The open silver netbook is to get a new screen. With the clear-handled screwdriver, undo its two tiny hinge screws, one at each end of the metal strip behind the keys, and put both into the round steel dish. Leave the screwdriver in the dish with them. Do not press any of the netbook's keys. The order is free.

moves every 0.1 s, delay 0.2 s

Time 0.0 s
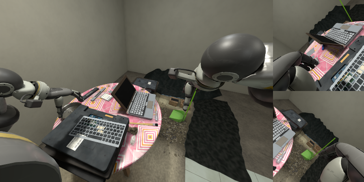C538 R544555314500600500540500592081t513490603i518589604m503590605r489590602l476588586e607521258 L430571318500600500460500408080t513510603i518411604m503411605r489410602l476412586e385579250

hold
Rm500499500
Ri498500500m500484499r500491501l500498501
Ri496500500m500463488r500464495l502480506
Ri496500500m501452468r502446473l505455497
Ri497500500m502463463r502455456l506448474
Rm502483472l504466460
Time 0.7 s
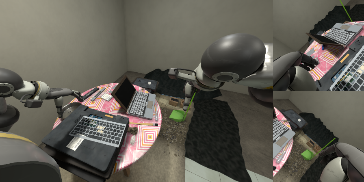C538 R544555314500600500540500592069t513490603i514589604m504554594r489555597l478567591e607521258 L430571318500600500460500408080t513510603i518411604m503411605r489410602l476412586e385579250

Rr501496480l502488467
Rm500498494l500499487
Rm500500496r500500496l500500496
Rr500501496l500500498 Lm500501500
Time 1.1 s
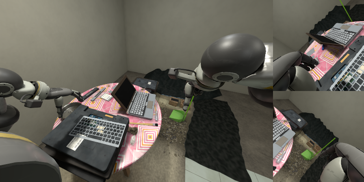C538 R544555314500600500540500592061t513489603i513589604m505537566r492533559l482532552e607521258 L430571318500600500460500408080t513510603i518411604m503411605r489410602l476412586e385579250

Li498500500m500516499r500509501l500502501
Li497500500m500537488r500536496l502520506
Li496500500m501548468r502554473l505545497
Li497500500m502537463r502545457l506552474
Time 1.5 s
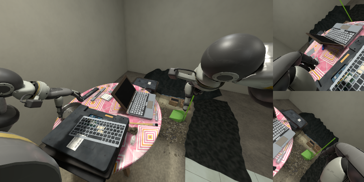C538 R544555314500600500540500592061t513489603i513589604m505537563r492534555l482532550e607521258 L430571318500600500460500408078t513510603i516411604m503427604r489422603l477417588e385579250

Lm502517472r502522461l504535460
Li499500500
Lm500501494l500500485
Li500501500m500500496r500500496l500499495
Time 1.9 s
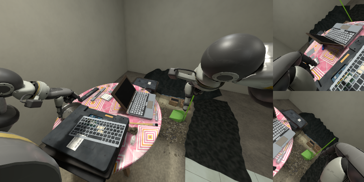C538 R544555314500600500540500592061t513489603i513589604m505537563r492534555l482532550e607521258 L430571318500600500460500408060t513511603i513411604m505463567r491467560l482468555e385579250

L506499503500505500500t500497501i500504501
L516497509500511500500t500493501i500507501
L522495513500515500500t500490501i500509501
L523495513500517500500t500489500i500510500
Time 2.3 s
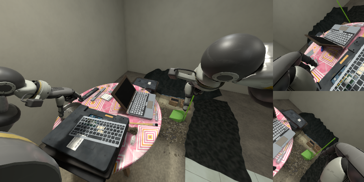C538 R544555314500600500540500592061t513489603i513589604m505537563r492534555l482532550e607521258 L433571320500600500453500412056t513508604i513415605m505463563r491467556l482467550e384577254

L522495512500517500500t500489500i500510500
L523495513500517500500t500489500i500511500
L524495513500517499500t500489500i500511500
L523495513500517499500t500495500i500505500
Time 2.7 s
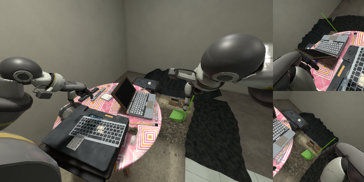C538 R544555314500600500540500592061t513489603i513589604m505537563r492534555l482532550e607521258 L443568326499600500432499427036t513494604i513428605m505463563r491467556l482467550e382569265

L522495513500517500500t500497500i500505500
L523495513501517500500t500497500
L523495513501517499500
L523495512500517499500t499500500i499500500
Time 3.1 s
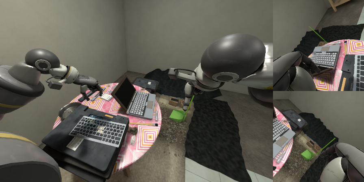C538 R544555314500600500540500592061t513489603i513589604m505537563r492534555l482532550e607521258 L454566332499600500415499447026t513488605i513436605m505463563r491467556l482467550e380555276

L523495512500517500500t500492499i500509499m500500499r500499498l500500499
L521495512500516500500t500499500i499500500r500500499l501500500e505409517
L520495513500516499500t501494499i501505499r500500499e517417518
L522496514500516499500t500502500i500496500r500500501l500500501e526441522
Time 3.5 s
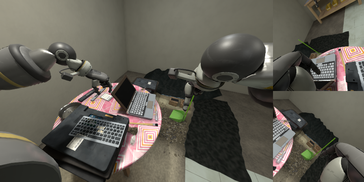C538 R544554314500600500540500592061t513489603i513589604m505537563r492534555l482532550e607521258 L463564337499600500404499471018t513483604i513441605m505463562r491466555l482467549e380524284

L524496514500516499500m500500501
L524495513500517499500
L524495513500517500500
L523495513500517500500
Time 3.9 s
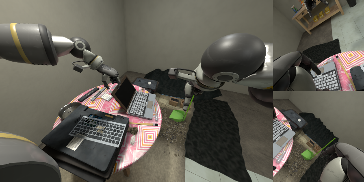C538 R544554314500600500540500592061t513489603i513589604m505537563r492534555l482532550e607521258 L473562344500600500400500496021t513484604i513437605m505463562r491466556l482467550e392504295

L523495513500517499500
L523495513500517499500
L523495513501517500500
L523495512501517500500
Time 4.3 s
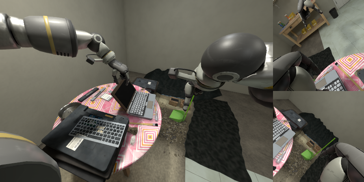C538 R544554314500600500540500592061t513489603i513589604m505537563r492534555l482532550e607521258 L484559350500600499402500522022t513485604i513437605m505463563r491466556l482467550e406501306

L523495512500517500500e531505520
L522496513500516500500e531510520
L517497510500512500500e525509515
L508498504500506500500
